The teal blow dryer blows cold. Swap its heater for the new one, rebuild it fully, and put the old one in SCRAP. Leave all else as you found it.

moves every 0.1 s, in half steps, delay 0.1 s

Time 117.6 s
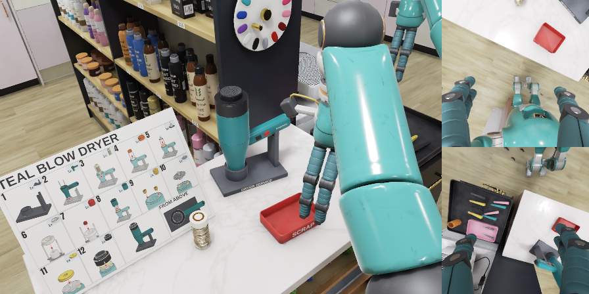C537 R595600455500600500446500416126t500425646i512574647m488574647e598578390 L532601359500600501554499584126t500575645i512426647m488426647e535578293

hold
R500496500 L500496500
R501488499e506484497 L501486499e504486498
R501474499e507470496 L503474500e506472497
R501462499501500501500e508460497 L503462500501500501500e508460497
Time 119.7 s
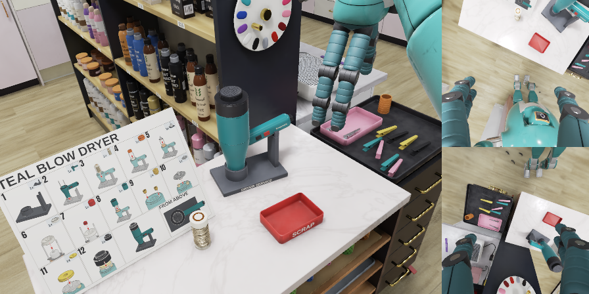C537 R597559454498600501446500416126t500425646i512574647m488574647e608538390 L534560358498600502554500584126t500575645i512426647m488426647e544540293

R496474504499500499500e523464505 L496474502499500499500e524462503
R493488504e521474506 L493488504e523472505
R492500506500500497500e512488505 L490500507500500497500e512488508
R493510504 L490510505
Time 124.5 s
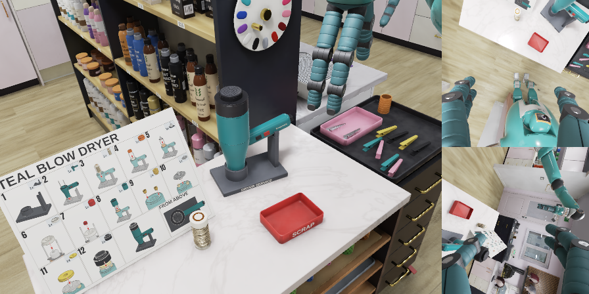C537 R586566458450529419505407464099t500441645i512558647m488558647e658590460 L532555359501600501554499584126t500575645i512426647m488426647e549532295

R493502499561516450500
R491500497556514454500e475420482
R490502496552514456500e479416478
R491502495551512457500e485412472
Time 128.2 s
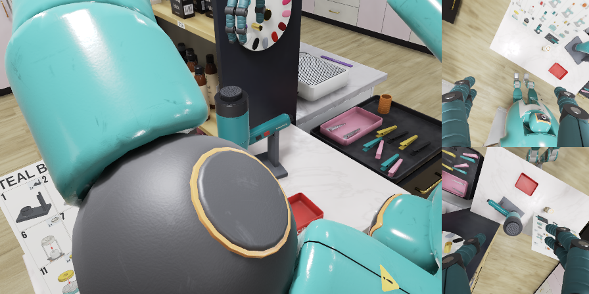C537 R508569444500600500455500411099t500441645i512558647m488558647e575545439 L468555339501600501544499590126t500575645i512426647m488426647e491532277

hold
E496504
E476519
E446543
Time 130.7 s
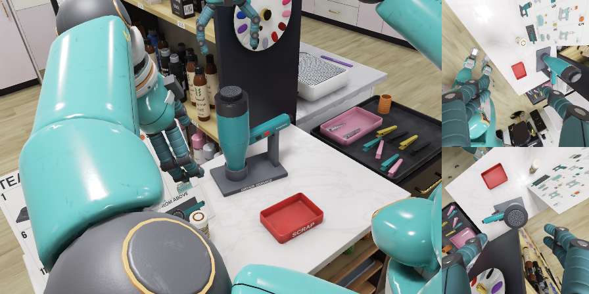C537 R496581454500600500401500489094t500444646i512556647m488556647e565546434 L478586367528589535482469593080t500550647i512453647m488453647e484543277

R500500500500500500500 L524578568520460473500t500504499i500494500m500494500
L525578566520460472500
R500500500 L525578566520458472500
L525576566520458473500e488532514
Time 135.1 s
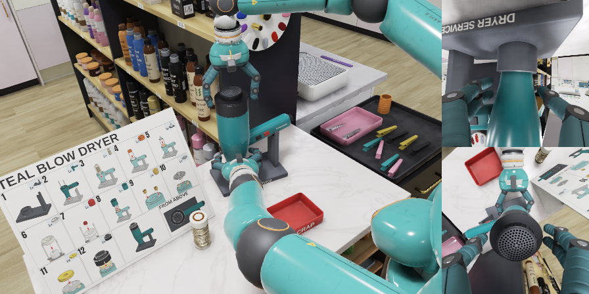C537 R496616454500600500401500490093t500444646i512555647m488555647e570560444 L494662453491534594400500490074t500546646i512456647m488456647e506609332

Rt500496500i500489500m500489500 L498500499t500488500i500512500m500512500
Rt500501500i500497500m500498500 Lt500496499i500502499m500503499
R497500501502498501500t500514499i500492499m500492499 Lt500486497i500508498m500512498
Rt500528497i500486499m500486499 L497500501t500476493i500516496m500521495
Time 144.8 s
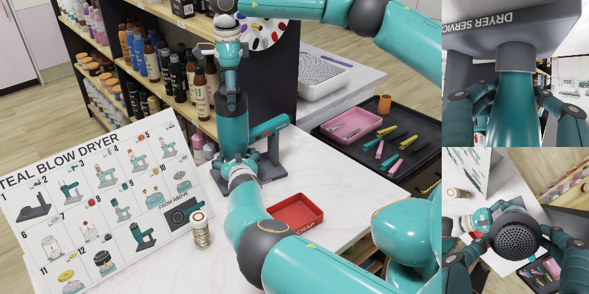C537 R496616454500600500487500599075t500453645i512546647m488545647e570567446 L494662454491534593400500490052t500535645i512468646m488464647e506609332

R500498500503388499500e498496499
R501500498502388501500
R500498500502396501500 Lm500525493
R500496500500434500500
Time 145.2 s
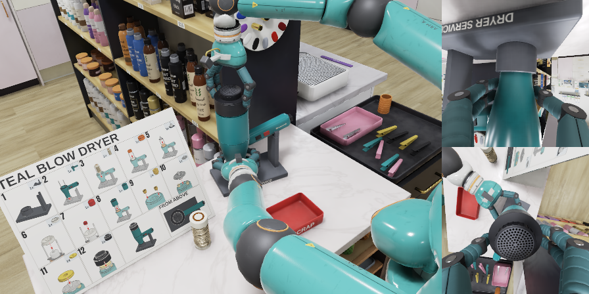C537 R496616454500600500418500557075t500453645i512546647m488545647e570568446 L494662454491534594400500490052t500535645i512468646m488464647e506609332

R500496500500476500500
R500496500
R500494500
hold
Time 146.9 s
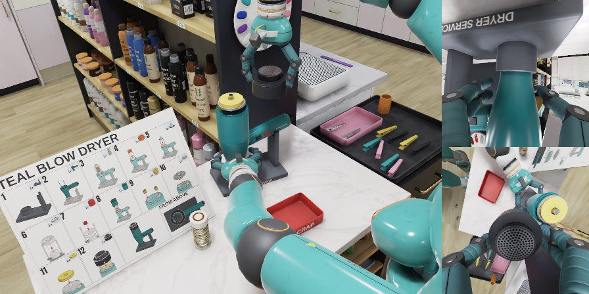C537 R522604449500600501414499550075t500453645i512546647m488545647e592562452 L494662454491534594400500490074t500546645i512455646m488454647e506609332

R579570483498510499500
R577576482498510499500
R574574483498512499500
R574574483498512499500
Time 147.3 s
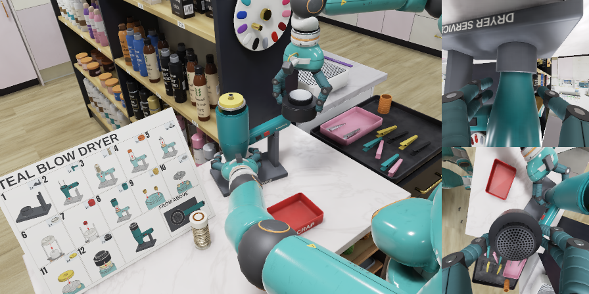C537 R539619445500600501418499557075t500453645i512546647m488545647e611564454 L494662454491534594400500490074t500546645i512455646m488454647e507609332

R576576484500510500500
R576574484500510500500
R576574484500510500500
R574574483498510499500
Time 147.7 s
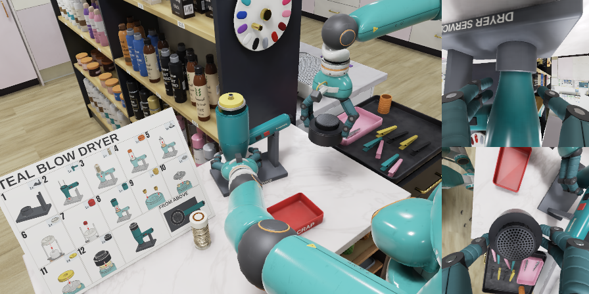C537 R555635441500600501423499564075t500453645i512546647m488545647e627564452 L494662454491534594400500490074t500546645i512455646m488454647e507609332

R574574483498512499500
R576574484500512500500
R573574485500510500500
R569576485500510500500
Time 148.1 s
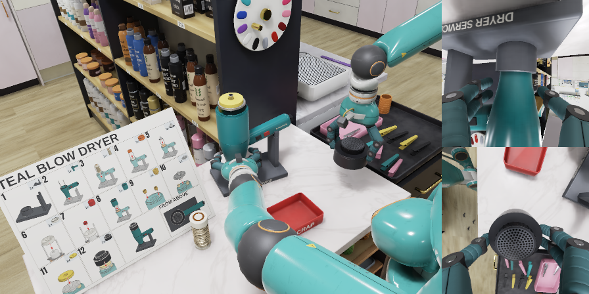C537 R572652437500600500429500570075t500453645i512546647m488545647e638562447 L494662454491534594400500490074t500546645i512455646m488454647e507609332

R564580485500510500500 L500500500
R548576489500510500500
R528568494500508500500
R512552498
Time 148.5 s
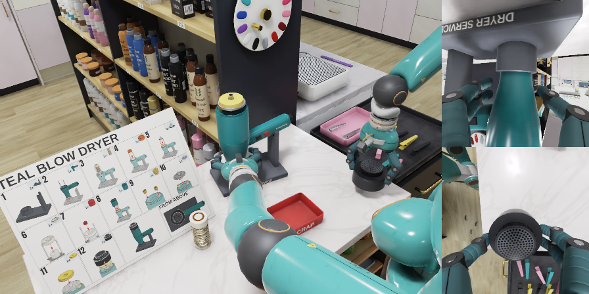C537 R584669435500600500434500575075t500453645i512546647m488545647e642562446 L494662454491534594400500490074t500546645i512455646m488454647e507609332

R504536500
R500520500500500500500
R500512500
hold
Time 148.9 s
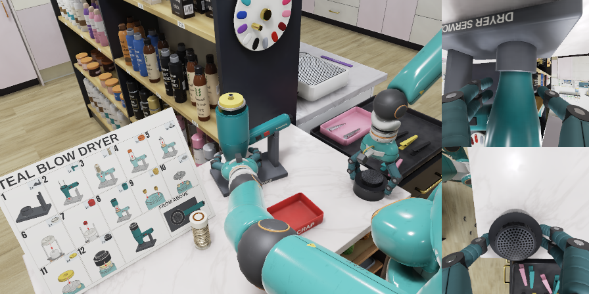C537 R585676434500600500435500576075t500453645i512546647m488545647e639566448 L494662454491534594400500490074t500546645i512455646m488454647e507609332

R500504500
hold
hold
R500500500
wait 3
R500500500500500500500
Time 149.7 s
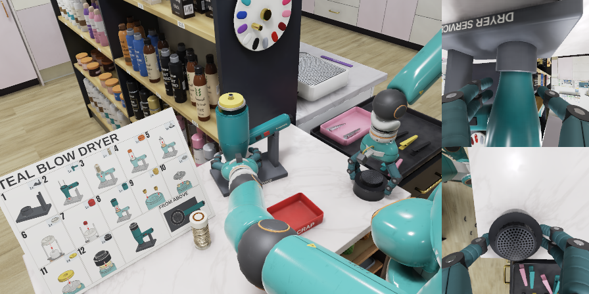C537 R585675434500600500435500576075t500453645i512546647m488545647e638566448 L494662454491534594400500490074t500546645i512455646m488454647e507609332

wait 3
R500502500t500521497i500482498m500484498
R501504503t500506500i500495500m500495500
Rt500499500i500501500m500501500
R502504501t500498500i500502500m500502500
Rt500497500i500503500m500503500
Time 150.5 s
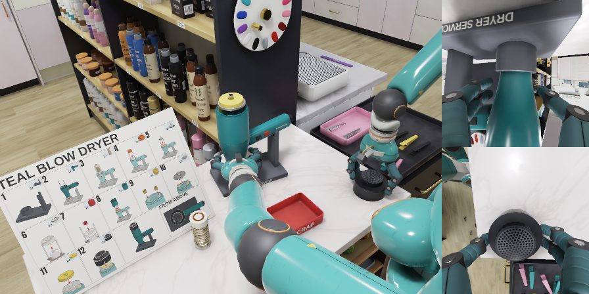C537 R585676435500600500435500576077t500452645i512547647m488546647e638566448 L494662454491534594400500490074t500546645i512455646m488454647e507609332

R500500500500502500500t500496500i500504500m500504500
R500486500t500495500i500505500m500505500
R500470500t500497500i500503500
R497444501
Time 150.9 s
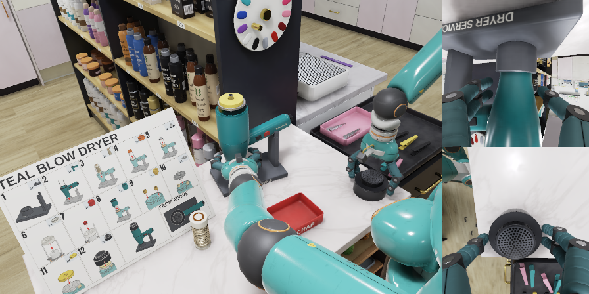C537 R585674435500600500436500577087t500446645i512552647m488551647e639566448 L494662454491534594400500490074t500546645i512455646m488454647e507609332

R491422501
R472414506500504500500
R452416511500508500500
R436422515500510500500
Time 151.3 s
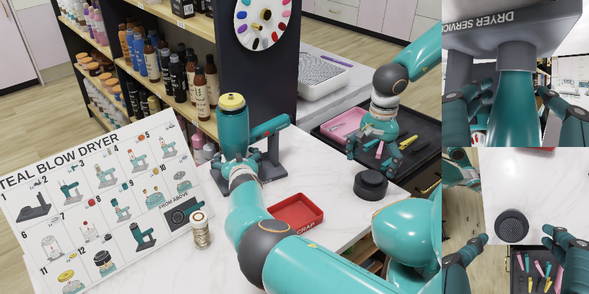C537 R582660435500600500437500577089t500446645i512552647m488552647e644560443 L494662454491534594400500490074t500546645i512455646m488454647e507609332

R427428515500508500500
R421430517500508500500
R421432517500508500500
R421432517500510500500
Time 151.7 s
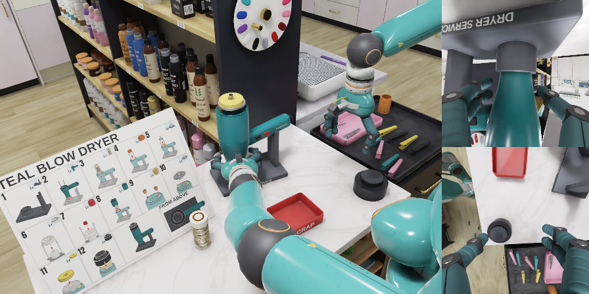C537 R565641439500600500442500582089t500446645i512552647m488552647e638562447 L494662454491534594400500490074t500546645i512455646m488454647e507609332

R421432517500510500500
R421432517500508500500
R421434517500508500500e426504517
R421434517500508500500
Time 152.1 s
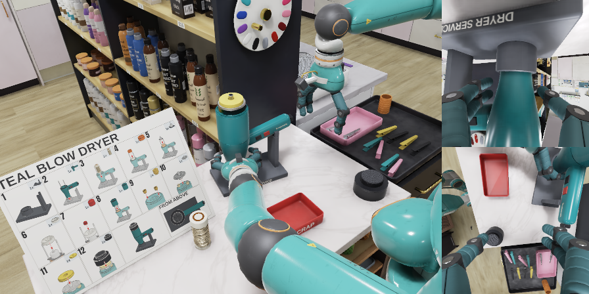C537 R547627443500600500448500585089t500446645i512552647m488552647e624566453 L494662454491534594400500490074t500546645i512455646m488454647e507609332

R421432517499508502500
R421436517500510500500
R419438519502510501500
R412448520502508501500
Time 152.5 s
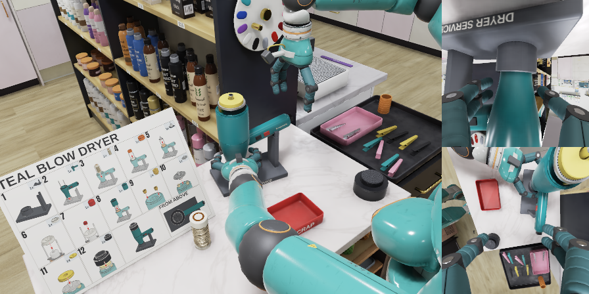C537 R530612446500600500454501589089t500446645i512552647m488552647e606566455 L494662454491534593400500490074t500546645i512455646m488454647e507609332

R407460522500508500500
R405480521500508500500
R405498521502508501500
R416510520502506501500
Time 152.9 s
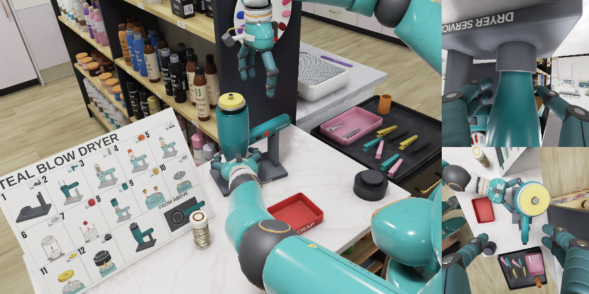C537 R510605451501600499459501591089t500446645i512552647m488552647e585566451 L494662454491534593400500490074t500546645i512455646m488454647e507609332

R432512518502506501500
R453510513
R471508508501502503500
R487504505501502503500
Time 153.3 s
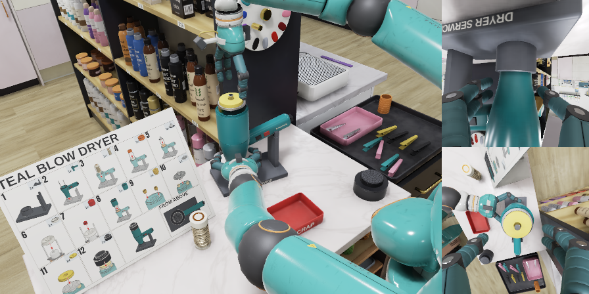C537 R497607454501600500462500593089t500446645i512552647m488552647e570567445 L494662454491534594400500490074t500546645i512455646m488454647e507609332

hold
R500500500
hold
R500500500
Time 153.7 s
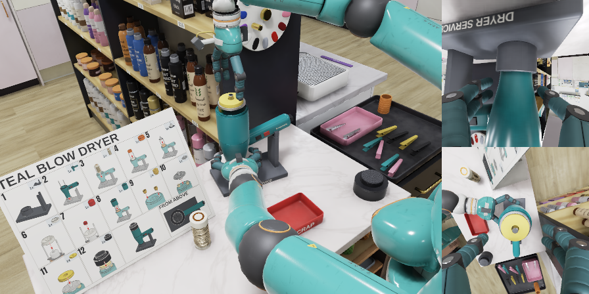C537 R496608454500600500463500593089t500446645i512552647m488552647e568567445 L494662454491534594400500490074t500546645i512455646m488454647e507609332

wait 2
R500512500t500504500
R500524500t500511500i500494500m500494500
R500536500t500504501i500497500m500497500
R500542500t500506500i500495500m500495500
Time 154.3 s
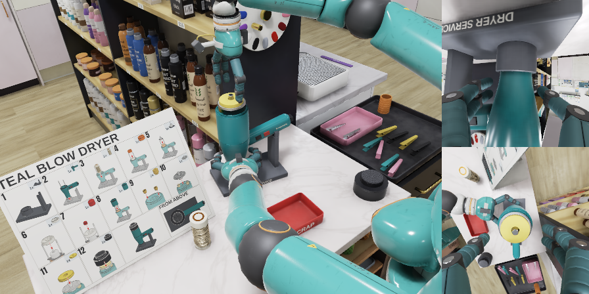C537 R496610454500600500463500593083t500450645i512551647m488551647e569568445 L494662454491534594400500490074t500546645i512455646m488454647e507609332

R500540500t500515499i500488500m500488500e506510507
R500532500t500499500i500497500m500497500
Rt500493500i500503500m500503500
R500506500t500489500
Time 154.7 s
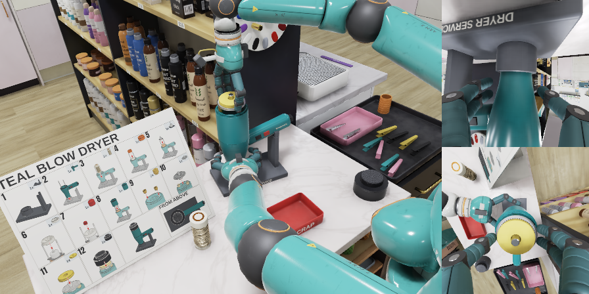C537 R496618454500600500463500593065t500460645i512542647m488542647e570571447 L494662454491534594400500490074t500546645i512455646m488454647e507609332

Rt500493500
Rt500498500
Rt500501500
Rt500506500i500496500m500496500
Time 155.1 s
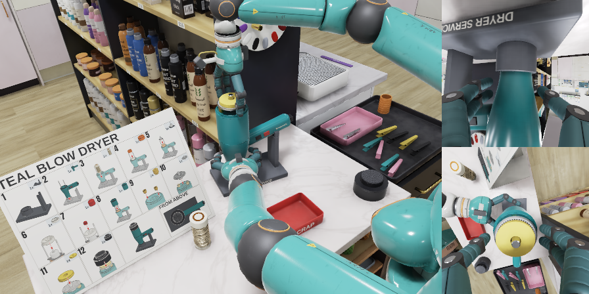C537 R496619454500600500463500593081t500449646i512548647m488548647e570571447 L494662454491534594400500490074t500546645i512455646m488454647e507609332

Rt500513500i500489500m500489500
Ri500489500m500488500
Rt500508500i500490500m500495500
Rt500501500i500499500m500499500
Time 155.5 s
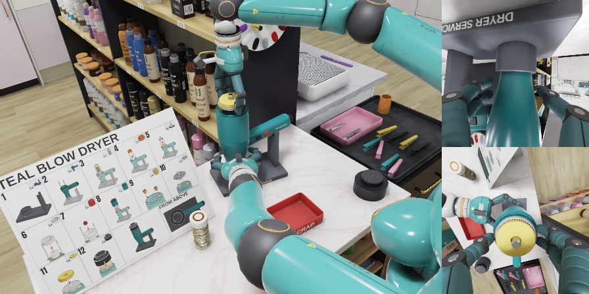C537 R496619454500600500463500593066t500458646i512541647m488541647e570571447 L494662454491534594400500490074t500546645i512455646m488454647e507609332

Rt500505499i500498499m500497499
Rt500509499i500495499m500494499
Ri500494499
R500496500t500510499i500492499m500492499
R500488500
R500478500
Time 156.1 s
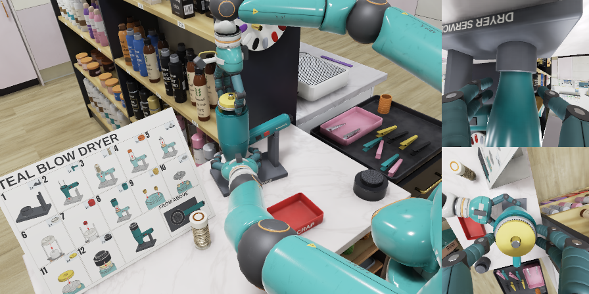C537 R496619454500600500463500593065t500458646i512540646m488540646e570571447 L494662454491534594400500490074t500546645i512455646m488454647e507609332

R503464499500508500500
R511456500498520499500
R536458506498540499500
R566468512500560500500
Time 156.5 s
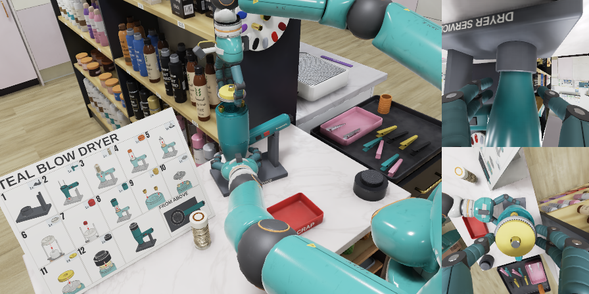C537 R497612454500600500470500595065t500458646i512540646m488540646e570568446 L494662454491534594400500490074t500546645i512455646m488454647e507609332

R590486518500574500500
R601506522498580499500
R602524525498584499500
R598534525497586501500
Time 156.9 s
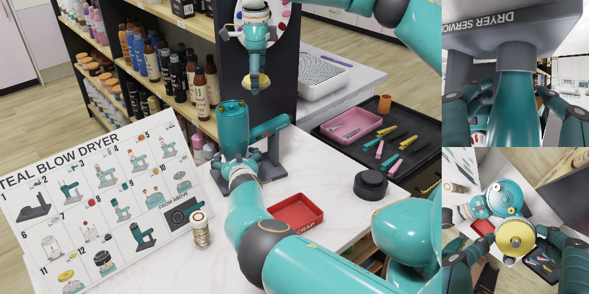C537 R514608458500600500520500598065t500458646i512540646m488540646e588566452 L494662454491534594400500490074t500546645i512455646m488454647e507609332

R591546526497586501500
R584554528498584499500
R579560528498584499500
R577562529500586500500
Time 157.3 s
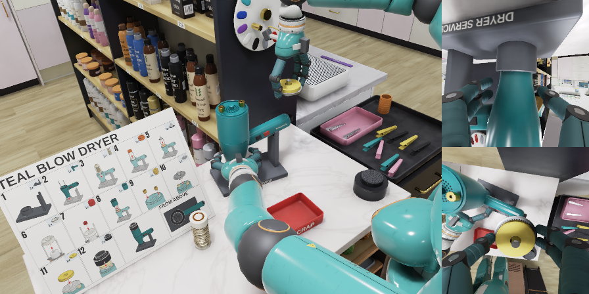C537 R534618463500600500575500567065t500458646i512540646m488540646e609567455 L494662454491534594400500490074t500546645i512455646m488454647e507609332

R570570529500584500500
R562578528498584499500
R549586522497584501500
R535592519499584502500
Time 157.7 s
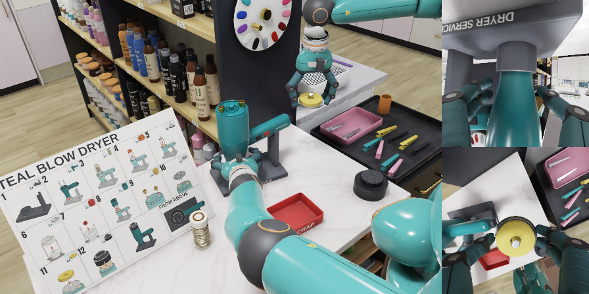C537 R548631469500600500599500517065t500458646i512540646m488540646e623567453 L494662454491534594400500490074t500546645i512455646m488454647e507609332

R528600516500584500500e504510502
R521602511500584500500
R516598509499584502500
R516598509500580500500
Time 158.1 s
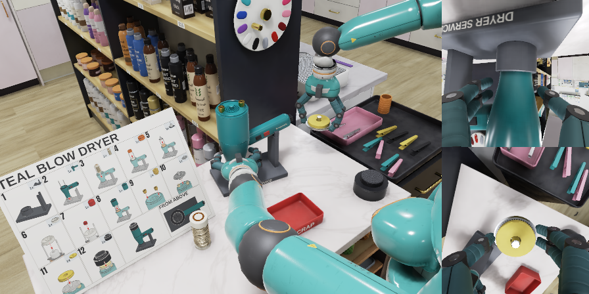C537 R556654473500600500586500449065t500458646i512540646m488540646e625570454 L494662454491534594400500490074t500546645i512455646m488454647e507609332

R510584506500568500500
R507566505499554502500
R502548501499532502500
R500532500
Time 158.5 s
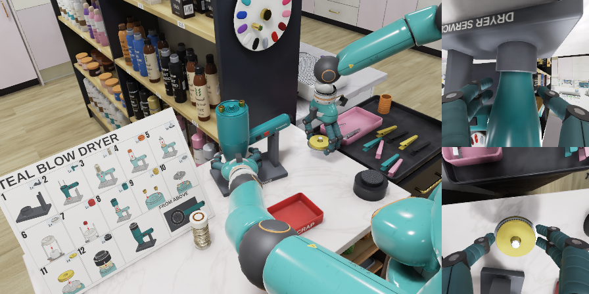C537 R559671474500600500553500415065t500458646i512540646m488540646e621576455 L494662454491534593400500490074t500546645i512455646m488454647e507609332

R500520500
R500510500
R500506500
R500502500
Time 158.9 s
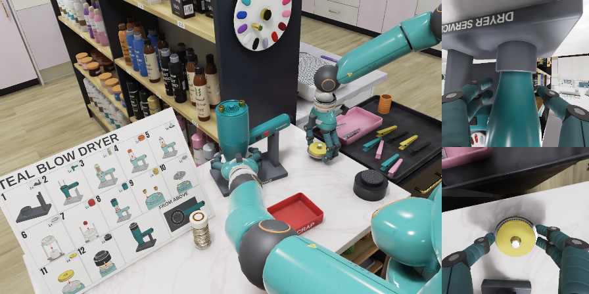C537 R559678474500600500545500411065t500458646i512540646m488540646e620579456 L494662454491534594400500490074t500546645i512455646m488454647e507609332

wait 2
Rt500508500i500495501m500495501
Rt500497503i500505503m500502502
Rt500482503i500515503m500519503
Rt500473501i500528500m500526501
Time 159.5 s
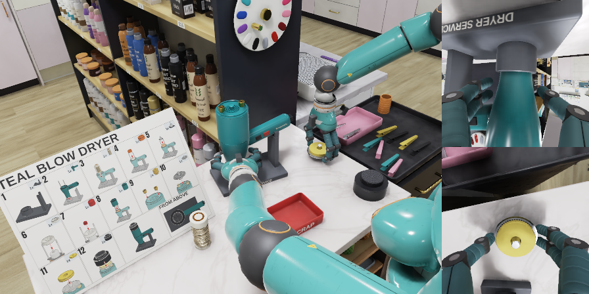C537 R559678474500600500545500411066t500458647i512541648m488541647e620579456 L494662454491534594400500490074t500546645i512455646m488454647e507609332

Rt500473498i500528498m500528498
Rt500485497m500517497
Rt500492498i500508498m500509498
Rt500495498
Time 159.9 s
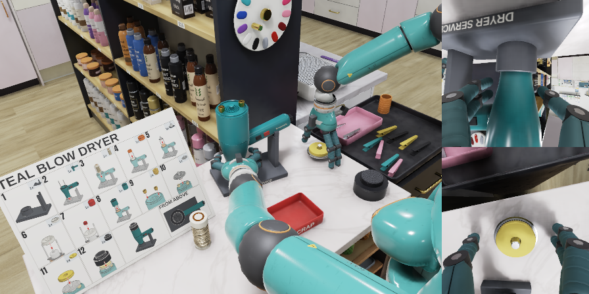C537 R559678474500600500545500411126t500428647i512572648m488571648e620579456 L494662454491534594400500490074t500546645i512455646m488454647e507609332

hold
R500492500t500509500i500492500m500492500
R500478500t500513500i500488500m500488500
R500456500500504500500t500512499i500490499m500489499
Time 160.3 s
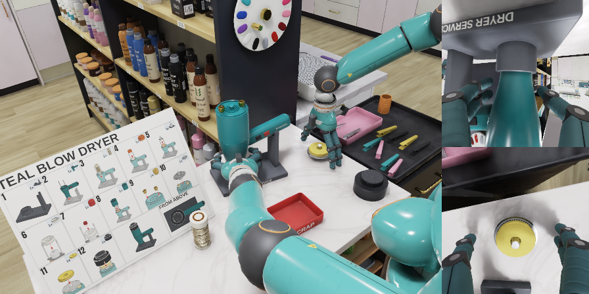C537 R559678474500600500545500411126t500424645i512573647m488574647e620579456 L494662454491534594400500490074t500546645i512455646m488454647e507609332

R498438499500510500500t500508499i500490499m500490499
R491422496500522500500t500506500i500490500m500489500
R478410491500540500500t500506500i500488500m500488500
R464404487498554499500t500506500i500488500m500488500
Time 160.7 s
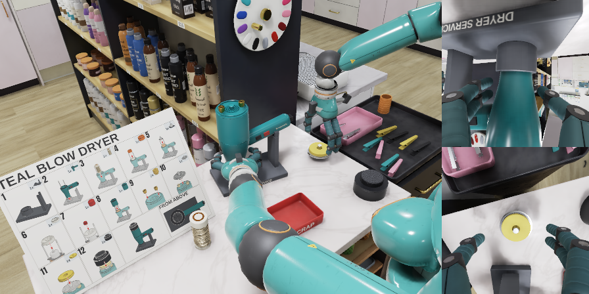C537 R558665474500600500537500407099t500440645i512557647m488557647e623574455 L494662454491534594400500490074t500546645i512455646m488454647e507609332

R453404483498558499500t500507500i500489497m500488496
R447406481498558499500t500507500i500488491m500488491
R447406482499558502500t500508500i500487485m500486485e469484502
R447406482499560502500t500509497i500488487m500489488e461480501
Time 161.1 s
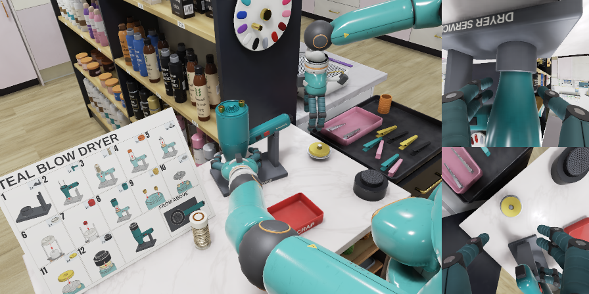C537 R549644471500600500497500400075t500448646i512541643m488540643e621570454 L494662454491534594400500490074t500546645i512455646m488454647e507609332

R446406480498560499500t500509493i500489493m500490493
R443408481498560499500t500509490i500490498m500490498
R437416479498558499500t500513487i500488499m500488499
R427426477499558502500t500511490i500494499m500494499
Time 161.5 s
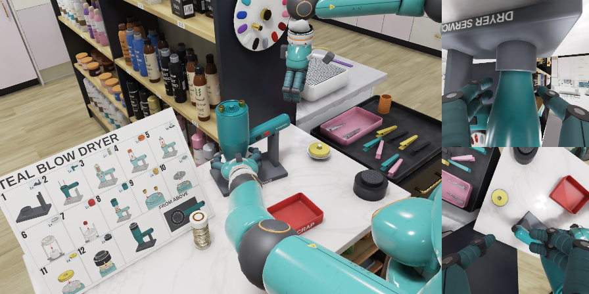C537 R537624467500600500454500411049t500460639i512526631m488526631e611566455 L494662454491534594400500490074t500546645i512455646m488454647e507609332

R416440472499558502500t500508495i500495500m500495500
R407460468500560500500t500506498i500496500m500496500
R402480466500558500500t500505500m500497500
R409500469500554500500t500509500
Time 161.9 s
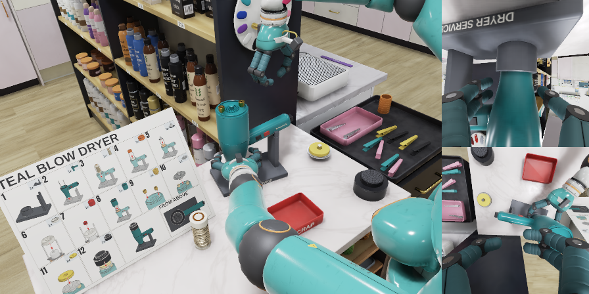C537 R519610461500600500421500439029t500472630i512519631m488518631e593564453 L494662454491534594400500490074t500546645i512455646m488454647e507609332

R427520477500546500500t500506500
R454530485499534502500t500505500e460506488
R479532493499520502500t500500499i500499500m500499500
R494522498499510502500t500501499i500498499m500497499
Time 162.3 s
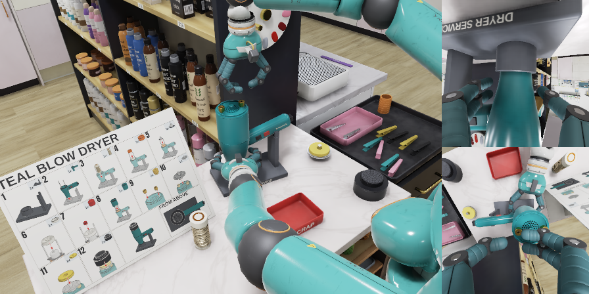C537 R503613455501600500405501469019t500480630i512517631m488517631e578565449 L494662454491534594400500490074t500546645i512455646m488454647e507609332

Ri500499500m500499500
Rt500503499i500498499m500498499
Rt500502501i500501501m500501501
hold
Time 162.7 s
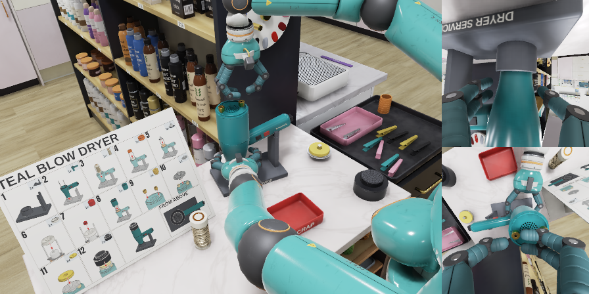C537 R503616455500600500404500474016t500482628i512515630m488515630e577566449 L494662454491534594400500490074t500546645i512455646m488454647e507609332

hold
Ri500501500m500501500
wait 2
R500510500
R499520502
R499530502
R500532500
